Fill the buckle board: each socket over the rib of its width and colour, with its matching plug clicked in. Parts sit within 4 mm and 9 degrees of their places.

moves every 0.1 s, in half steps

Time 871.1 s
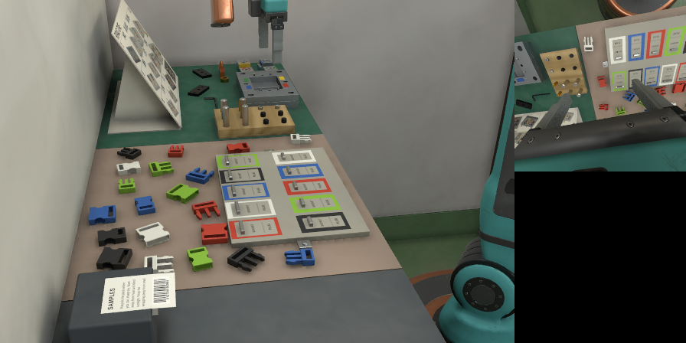C528 R506595569500600500522500403110

R503498499
R501498498500502500500
R497496497500508500460
R486496492500522500460
R471496487501542498460
R453498483501564498500
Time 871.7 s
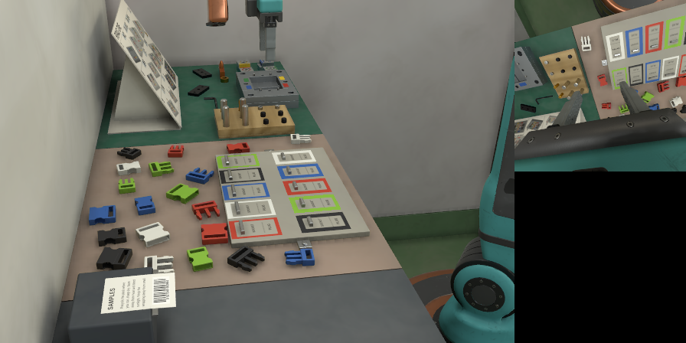C528 R504595569501600500510500401060

R435498478500580496500
R426500474500588496500
R421498471499592497500
R421498471499594497500
R421496471496594498500
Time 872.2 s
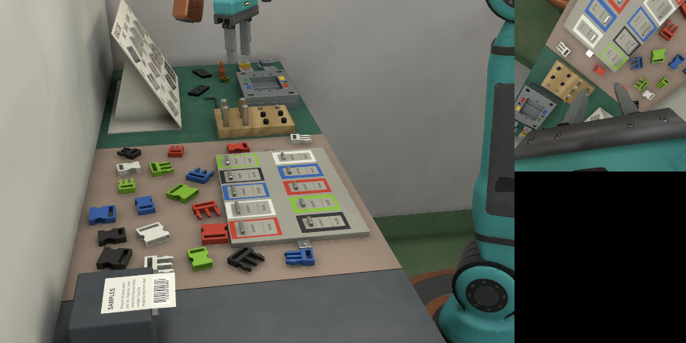C528 R488595563503600498447500415049

R420502473496594498500
R421510471496594498500
R421524471496594498500
R419540471496594498500
R419560471496594498500
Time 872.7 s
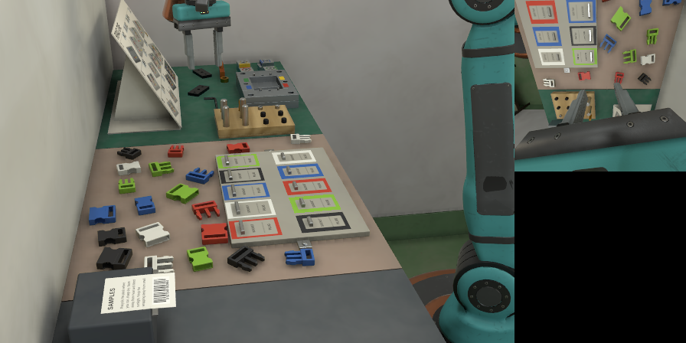C528 R469599557502600493404500472049

R418574472496594500500
R421584471495594502500
R421588471495594502500
R421590471497596503500
R419588471497596503500
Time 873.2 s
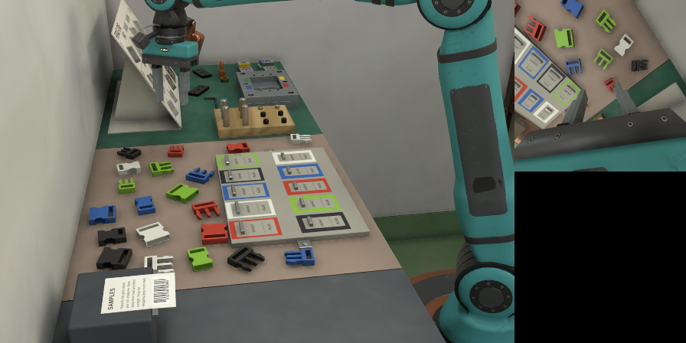C528 R451618551496599491410500543049

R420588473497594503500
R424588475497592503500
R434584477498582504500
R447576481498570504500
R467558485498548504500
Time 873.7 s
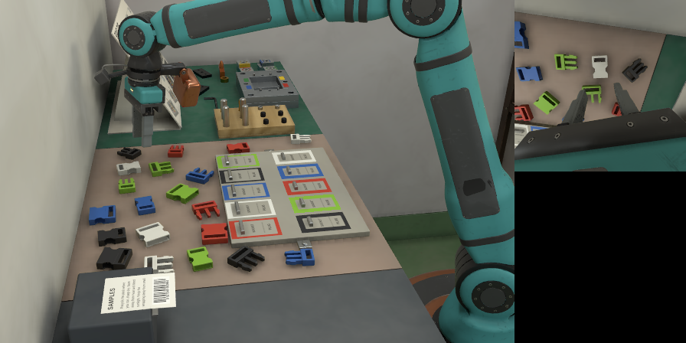C528 R435637545489599494456500590049

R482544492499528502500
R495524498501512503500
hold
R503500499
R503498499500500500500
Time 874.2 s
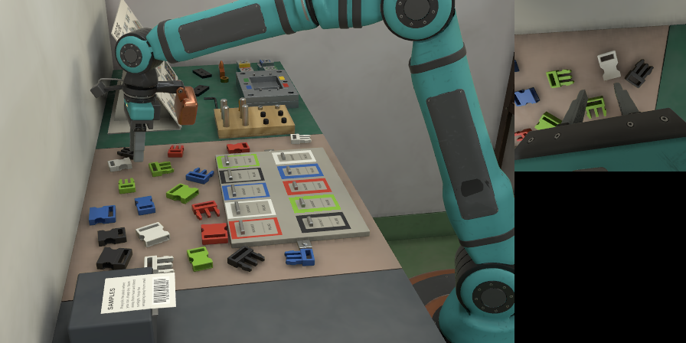C528 R432644545486599496468500595049

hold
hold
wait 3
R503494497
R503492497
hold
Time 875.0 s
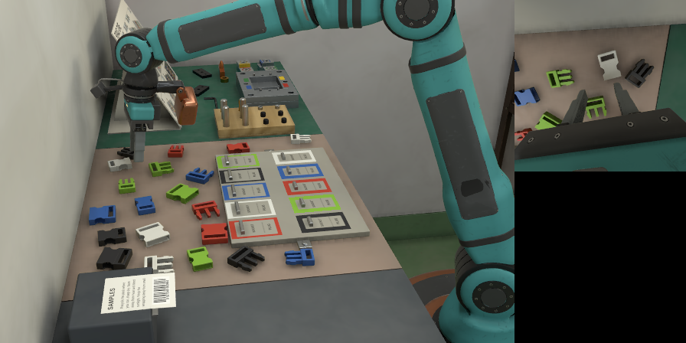C528 R432644544487599496468500595049

hold
hold
R515498500500494500500
R528498501500486500540
R542496503500466500540
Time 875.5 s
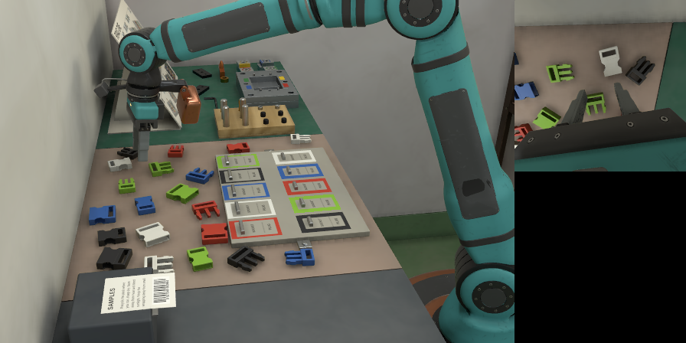C528 R435643545487599495463500593061

R548496506500446500540
R552496506500424500524
R555498505500410500500
R557496505500404500500
R556498507500402500500
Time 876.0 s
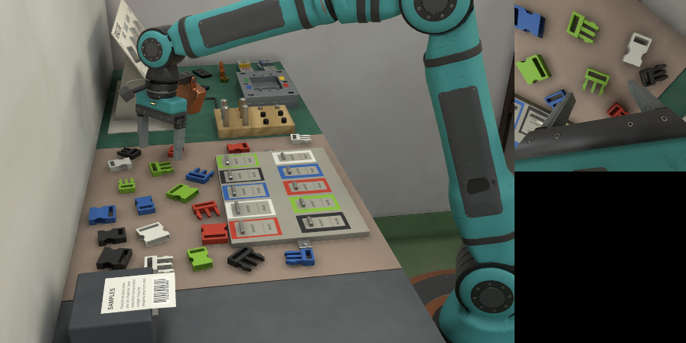C528 R446643546492599488416500555096

R556498507500402500500
R555496505500400500500
R551496503500402500500
R549496504500402500500
R544498504500402500500
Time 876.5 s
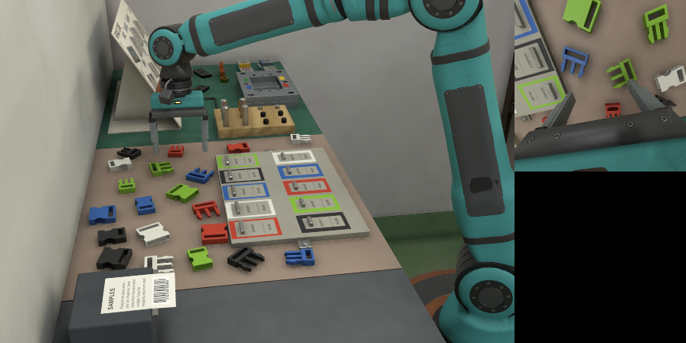C528 R457643548503599486402500482096

R540498504500402500500
R533498504500402500500
R527496503500402500500
R521496503500402500500
R514496504500402500500
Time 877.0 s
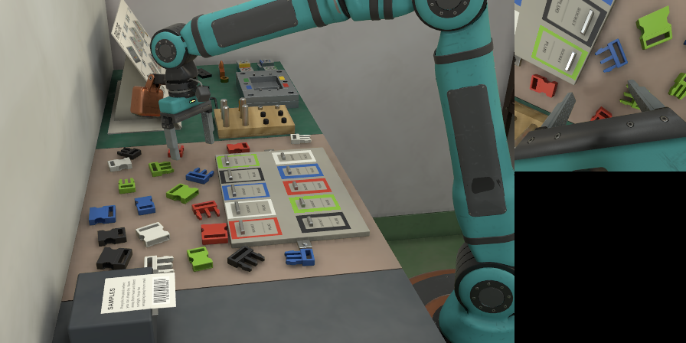C528 R464643549512599492442500419096

R505498504500402500500
R496498505499402502500
R488498503500400500500
R481496503500402500500
R475496502500402500500
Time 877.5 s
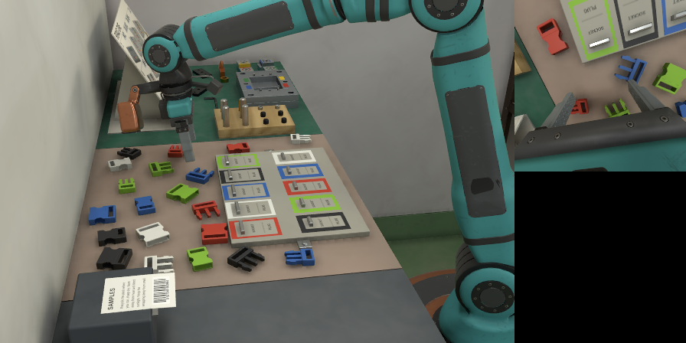C528 R461643550514599502514500401096

R471498502499402502500
R465498500499402502500
R461498500500402500500
R454496499500402500500
R452496500500402500500
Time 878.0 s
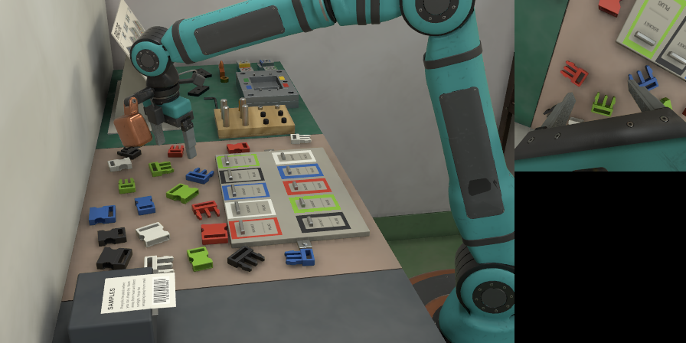C528 R452643550509599511579500438096

R446496498500402500500
R444498497500402500500
R441498496500402500500
R440498497499404502500
R440496497499416502500
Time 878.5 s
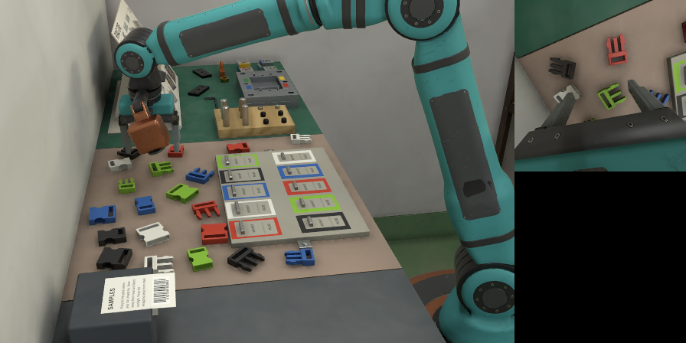C528 R439643550499599513600500509096

R440496497501432503500
R443496496502456501500
R446498498502476501500
R457502498
R469504497
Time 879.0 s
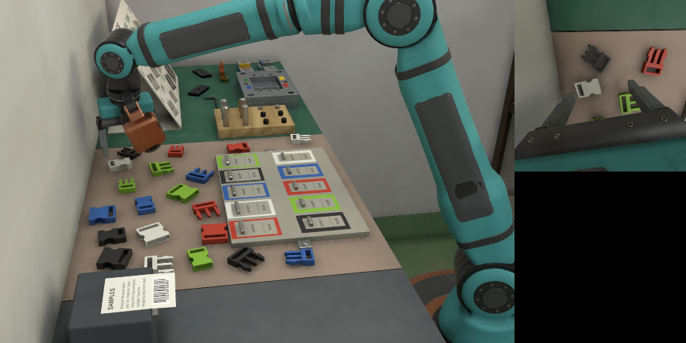C528 R427644550495599513594500535096

R482504496
R495504498
R501500498
hold
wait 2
R503502499500498500500
